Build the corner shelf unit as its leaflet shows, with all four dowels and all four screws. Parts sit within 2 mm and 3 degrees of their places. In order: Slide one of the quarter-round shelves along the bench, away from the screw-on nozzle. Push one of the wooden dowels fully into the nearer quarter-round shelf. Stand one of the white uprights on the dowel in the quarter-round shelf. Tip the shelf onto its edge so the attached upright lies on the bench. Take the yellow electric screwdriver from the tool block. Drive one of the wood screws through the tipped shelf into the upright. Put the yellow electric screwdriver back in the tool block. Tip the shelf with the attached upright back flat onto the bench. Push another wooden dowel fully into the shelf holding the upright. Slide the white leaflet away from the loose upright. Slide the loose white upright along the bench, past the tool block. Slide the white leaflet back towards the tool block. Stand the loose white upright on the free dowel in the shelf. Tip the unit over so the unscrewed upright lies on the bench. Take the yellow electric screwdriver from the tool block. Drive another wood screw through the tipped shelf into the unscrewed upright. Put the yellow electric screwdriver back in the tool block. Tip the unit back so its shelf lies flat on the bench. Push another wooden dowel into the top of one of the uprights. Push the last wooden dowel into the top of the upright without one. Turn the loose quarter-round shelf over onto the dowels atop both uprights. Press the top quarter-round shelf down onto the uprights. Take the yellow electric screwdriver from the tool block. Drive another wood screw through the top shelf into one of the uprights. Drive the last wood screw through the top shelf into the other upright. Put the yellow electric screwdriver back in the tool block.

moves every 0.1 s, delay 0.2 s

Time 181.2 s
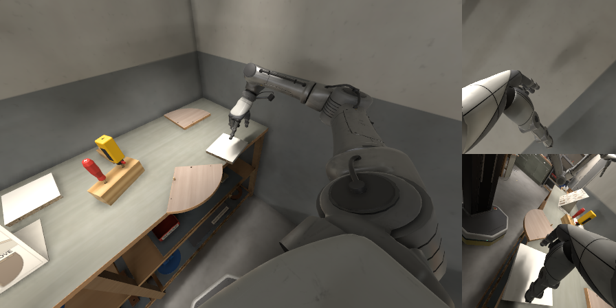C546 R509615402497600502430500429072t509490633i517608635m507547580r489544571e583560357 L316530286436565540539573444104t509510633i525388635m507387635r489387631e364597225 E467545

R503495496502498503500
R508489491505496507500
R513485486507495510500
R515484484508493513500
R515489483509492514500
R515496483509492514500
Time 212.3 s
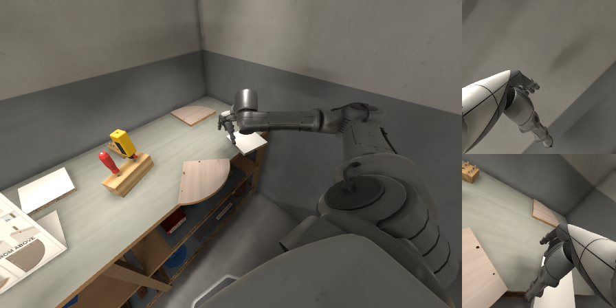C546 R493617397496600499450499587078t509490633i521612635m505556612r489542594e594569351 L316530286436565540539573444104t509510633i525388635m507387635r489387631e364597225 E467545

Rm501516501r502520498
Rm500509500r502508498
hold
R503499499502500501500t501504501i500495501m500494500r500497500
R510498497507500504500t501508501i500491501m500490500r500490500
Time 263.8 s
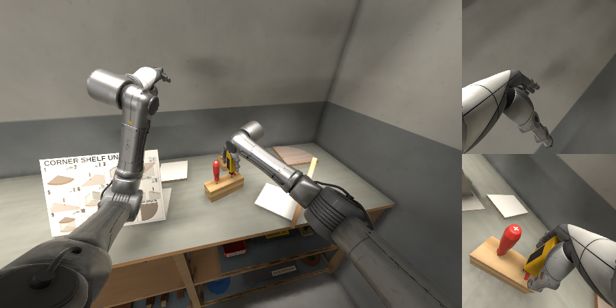C534 R499614403500600500445500584071t511507634i525594635m507594635r489595631e560581309 L433534409493565575479573435104t509510633i525388635m507387635r489387631e414601333 E520533

hold
hold
hold
R500499498
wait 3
Rt500502500i500495500m500496500r500496500
Rt501504500i500494500m500495500r500495500
Rm500495500r500495500
Rt501503500i500495500m500495500r500495500
Rt501503500i500495500m500495500r500495500
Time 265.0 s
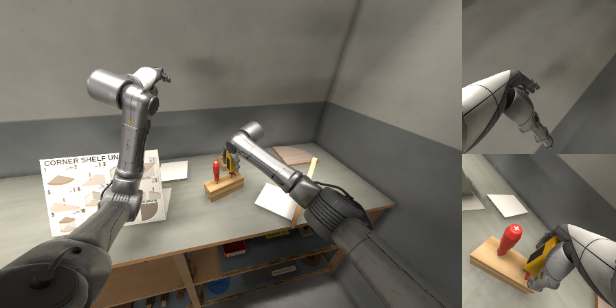C534 R499614403500600501445500584066t512509634i525590635m507591635r489592631e560581309 L433534409493565575479573435104t509510633i525388635m507387635r489387631e414601333 E520533

Rt501504500i500495500m500495500r500495500
Ri500495500m500495500r500495500
Rt501504500i500495500m500495500r500495500
Rt500499500i500495500m500495500r500495500
Rt500499500i500496500m500495500r500495500
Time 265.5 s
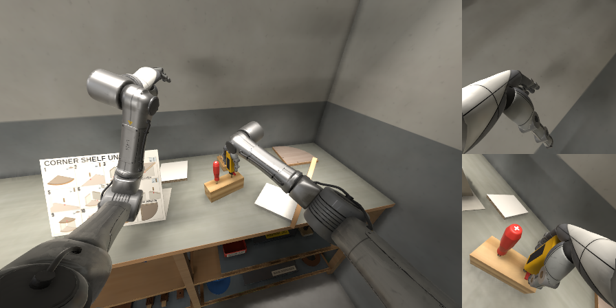C534 R499614403500600501445500584053t513514634i525583635m507584635r489585631e560581309 L433534409493565575479573435104t509510633i525388635m507387635r489387631e414601333 E520533

Ri500496500m500495500r500495500
Ri500496500m500495500r500495500
Rt500503500i499500500m500499500r500495500
Rt502522497i499491498m500495498
Rt504541489i498480494m500490496
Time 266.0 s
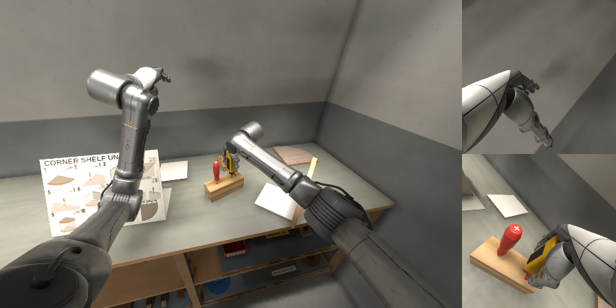C534 R499614403500600501445499584047t513514634i525578635m507578636r489577631e560581309 L433534409493565575479573435104t509510633i525388635m507387635r489387631e414601333 E520533

Rt505548481i497471490m499484494r500491498
Rt504542483m499484494r500490497
Rt504544481i497468488m499480493
Rt504544481r501491497
Rt504545481
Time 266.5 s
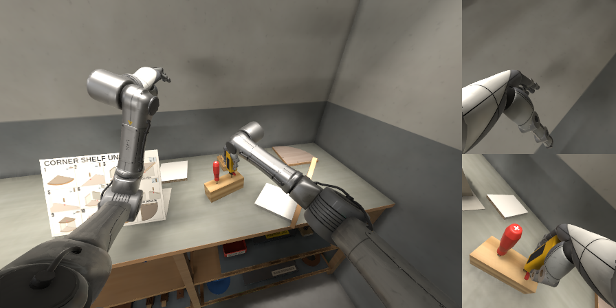C534 R499615403500600501445499584036t514524633i524576635m506576635r488573631e560581309 L433534409493565575479573435104t509510633i525388635m507387635r489387631e414601333 E520533

Rt504545481
R501495498t504545481
R501488498t503545481
R501477498t503545481e499484504
R501467497t503545481e499478506
R501460497t503545481r500492498e498475506
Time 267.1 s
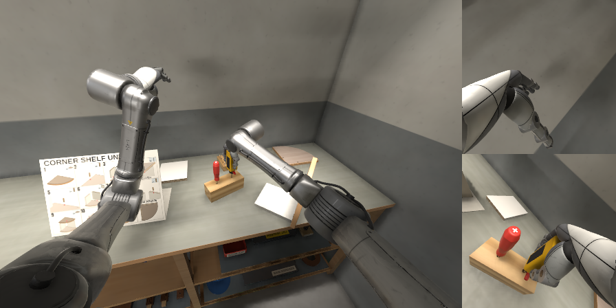C534 R499611403500600501445499584035t514524634i523575635m506575635r489573631e561578309 L433535409493565575479573435104t509510633i525388635m507387635r489387631e414601333 E520533

R501458498t503545481
R500458498t502545481i499469489
R500460498t502546481r501492498
R500466498t502546481
R501474498t502546480i494471489
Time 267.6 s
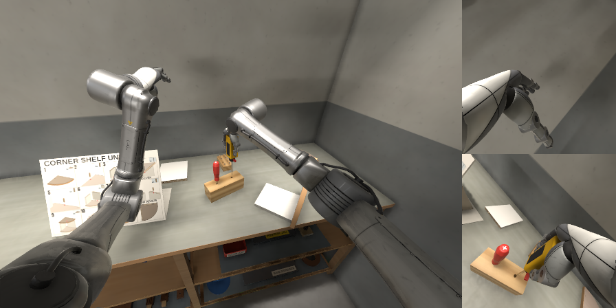C534 R499592403500600501445499584035t514523634i526574635m506575635r488572631e561569312 L433535409493565575479573435104t509510633i525388635m507387635r489387631e413601333 E520533

R501483498t502546480r500492498
R501491498t502546481
Rt502546480i497470488
Rt501546480m500482493r501492498
Rt501546480
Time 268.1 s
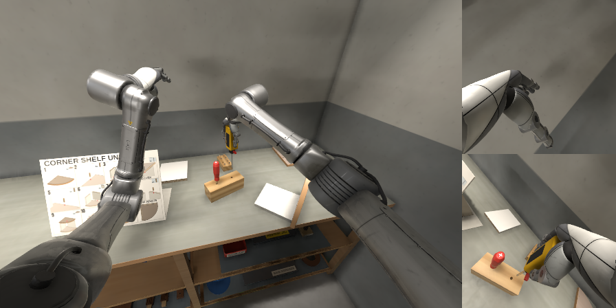C534 R499583403500600500445500584035t514523634i524575635m506575635r488571631e560562313 L433535409493565575479573435104t509510633i525388635m507387635r489387631e414601333 E520533

Rt501546480 B502503505
Rt501546480 B508512518
Rt500546480 B516524535
Rt500546480r501492497 B522535550
Rt500546481 B526543560
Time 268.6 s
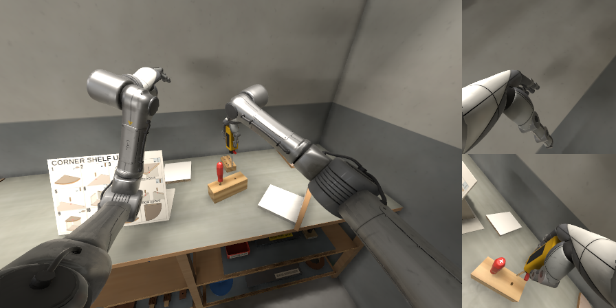C533 R498583404499600501445499584035t514523633i522575635m507575635r488571631e560562312 L432533409492565576479573435104t509510633i525388635m507387635r489387631e414601335 E520533

Rt500546481 B527545563
Rt499546481 B525542559
Rt499546480 B520533549
Rt499546480 B513522532
Rt499546481 B506510515
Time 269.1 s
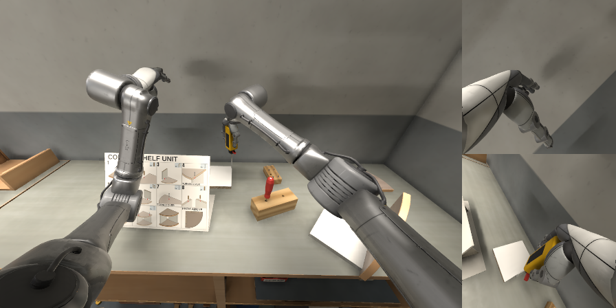C534 R499584402501600500445500584035t514523633i522574635m507574635r488571631e564562308 L433536408493566575480573434104t509510633i525388635m506387635r489387631e418601331 E520533

Rt498546481
Rt498546481
Rt498546481i500470488
Rt498546480
Rt497546481i498471489
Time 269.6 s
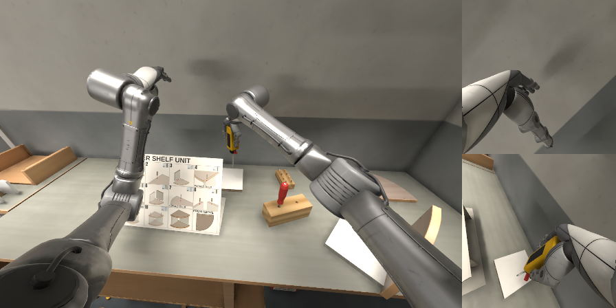C533 R499583403500600501445499584035t514523633i524574635m507574635r488571631e559562313 L433534409493565575479573435104t509510633i525388635m506387635r489387631e413601334 E520533

Rt497546481i495473490
Rt497546481
Rt497546481i498471489
Rt497546481
R501498498t497546481i496472489
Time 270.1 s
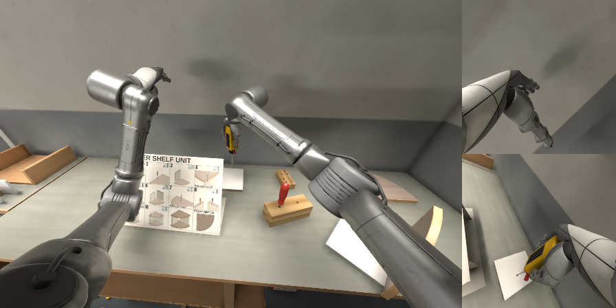C534 R499583403500600501445500584035t514523633i525574635m507575635r488571631e560562313 L433535409493565575479573435104t509510633i525388635m506387635r489387631e414601333 E520533

R508497498500503500500t497547481i494473490
R519496498500506500500t497546481
R533495498501510500500t497546481i497472489
R543494498501514500500t497546481
R550493498501517500500t496546481
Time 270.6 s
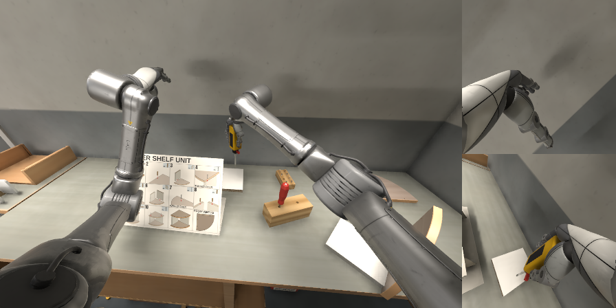C534 R504583403500600501450500587035t514523633i525574635m507575635r488571631e563563312 L433535409493565575479573435104t509510633i525388635m506387635r489387631e414601333 E520533

R551493498500517500500t496546481
R551493498500517500500t496546481
R551493498501518499500t496546481
R552493498501518499500t496546481
R553493498500517499500t496546481
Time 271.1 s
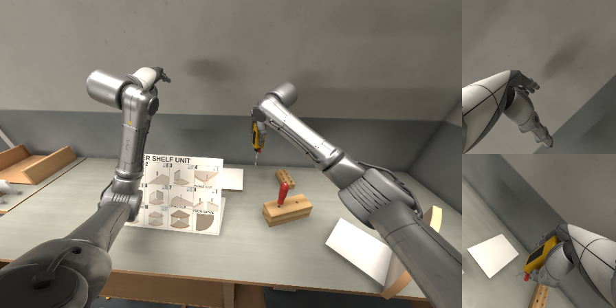C534 R530580403500600502479498598035t514523633i527574635m508575635r488571631e578567310 L433535409493565575479573435104t509510633i525388635m506387635r489387631e413601333 E520533

R553493498500517500500t496546481
R551494498501517500500t496546481r501493498e519498494
R550501498501517499500t496546481e518501493
R545510499500515499500t496546481e515505492
R529525499500510499500t496546481r501492498e509514493
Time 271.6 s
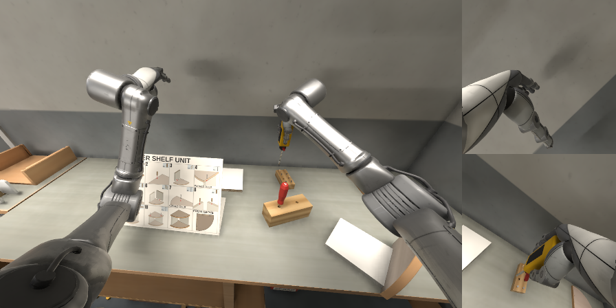C534 R561579404502600503515496599035t514523633i527574635m508575635r489571631e592569305 L433535409493565575479573435104t509510633i525388635m506387635r489387631e413601333 E520533

R513535499t496546481
R503533498500501500500t496546481
R500522498t496546481
R499510498t496546481
Rt496546481
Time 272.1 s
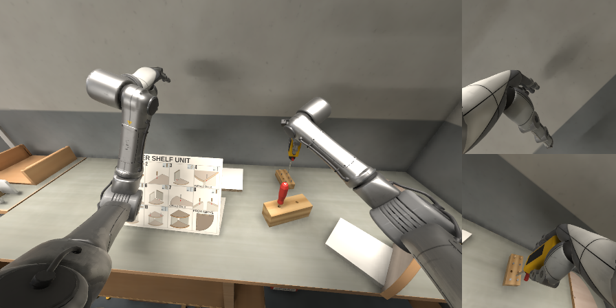C534 R569593404502600503524497597035t514523633i527574635m508575635r489571631e596576302 L433535409493565575479573435104t509510633i525388635m506387635r489387631e413601333 E520533

Rt496546481
Rt496546481
Rt496546481
Rt496546481
R501501498t496546481
R501506498500501500500t496546481
R500510498t496546481
R500512498500501500500t496546481
